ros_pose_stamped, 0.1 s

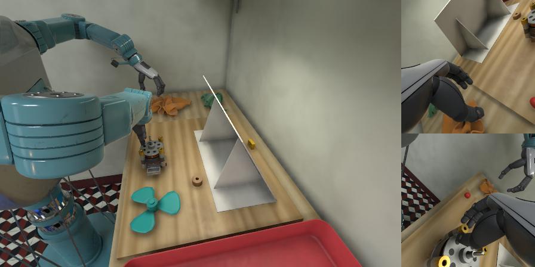R 388 35 115, 0 -1 -100, -9 100 -1, 20, tips 15 29 124, 24 64 125, 7 64 125. L 429 310 167, 0 0 -100, -92 39 0, 53, tips 15 -13 124, 24 -80 125, 6 -81 125. Base. Camera 482 -544 547, 16 79 -60, 98 -20 1
right_pose: {position: {x: 0.3877, y: 0.0354, z: 0.1147}, orientation: {x: -0.044, y: 0.999, z: -0.003, w: 0.001}}
right_gripper: {position: 0.0203}
right_thumb: {thumb_x: 0.0150, thumb_y: 0.0291, thumb_z: 0.1242}
right_index: {index_x: 0.0238, index_y: 0.0643, index_z: 0.1252}
right_middle: {middle_x: 0.0065, middle_y: 0.0645, middle_z: 0.1252}
left_pose: {position: {x: 0.4291, y: 0.3105, z: 0.1672}, orientation: {x: 0.553, y: -0.833, z: 0.002, w: 0.001}}
left_gripper: {position: 0.0530}
left_thumb: {thumb_x: 0.0151, thumb_y: -0.0127, thumb_z: 0.1240}
left_index: {index_x: 0.0242, index_y: -0.0804, index_z: 0.1251}
left_middle: {middle_x: 0.0063, middle_y: -0.0810, middle_z: 0.1250}
base: {forward: 0.0000, left: 0.0000, turn_left: 0.000}

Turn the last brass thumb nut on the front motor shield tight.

right_pose: {position: {x: 0.3871, y: 0.0349, z: 0.1147}, orientation: {x: -0.200, y: 0.980, z: -0.003, w: 0.002}}
right_gripper: {position: 0.0204}
right_thumb: {thumb_x: 0.0150, thumb_y: 0.0292, thumb_z: 0.1242}
right_index: {index_x: 0.0238, index_y: 0.0650, index_z: 0.1253}
right_middle: {middle_x: 0.0066, middle_y: 0.0650, middle_z: 0.1249}
left_pose: {position: {x: 0.4295, y: 0.3106, z: 0.1667}, orientation: {x: 0.553, y: -0.833, z: 0.002, w: 0.001}}
left_gripper: {position: 0.0528}
left_thumb: {thumb_x: 0.0152, thumb_y: -0.0125, thumb_z: 0.1239}
left_index: {index_x: 0.0242, index_y: -0.0806, index_z: 0.1251}
left_middle: {middle_x: 0.0063, middle_y: -0.0804, middle_z: 0.1250}
base: {forward: 0.0000, left: -0.0001, turn_left: 0.000}
